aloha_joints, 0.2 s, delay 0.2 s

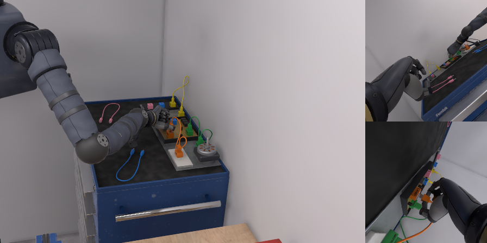R joints 0 47 -24 106 3 -21 -38, 564 -314 59, 83 -41 -38, 40 91 -10, 7, tips 19 31 107, 18 61 108, 6 45 62, -10 43 55, -22 42 51. L joints -30 36 -8 129 101 -21 -76, 367 114 123, 50 -55 -67, -45 50 -74, 8, tips 17 -30 106, 18 -64 108, 6 -43 74, -10 -40 66, -21 -39 60. Torso joints 894. Base. Camera -522 -1375 841, 65 61 -45, 70 -71 6
[-0.518, 0.630, -0.136, 2.253, 1.764, -0.375, -1.329, 0.09, 0.017, -0.030, 0.106, 0.018, -0.064, 0.108, 0.006, -0.043, 0.074, -0.010, -0.040, 0.066, -0.021, -0.039, 0.060, -0.001, 0.818, -0.412, 1.847, 0.054, -0.367, -0.669, 0.07, 0.019, 0.031, 0.107, 0.018, 0.061, 0.108, 0.006, 0.045, 0.062, -0.010, 0.043, 0.055, -0.022, 0.042, 0.051, 0.894, 0.000, 0.000, 0.000]

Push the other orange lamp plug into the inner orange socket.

[-0.517, 0.631, -0.137, 2.253, 1.763, -0.374, -1.326, 0.09, 0.017, -0.030, 0.107, 0.017, -0.064, 0.108, 0.006, -0.043, 0.074, -0.010, -0.040, 0.066, -0.021, -0.039, 0.060, -0.001, 0.807, -0.417, 1.824, 0.046, -0.349, -0.672, 0.00, 0.019, 0.040, 0.102, 0.020, 0.050, 0.102, 0.006, 0.045, 0.062, -0.010, 0.043, 0.055, -0.022, 0.042, 0.051, 0.894, 0.000, 0.000, 0.000]
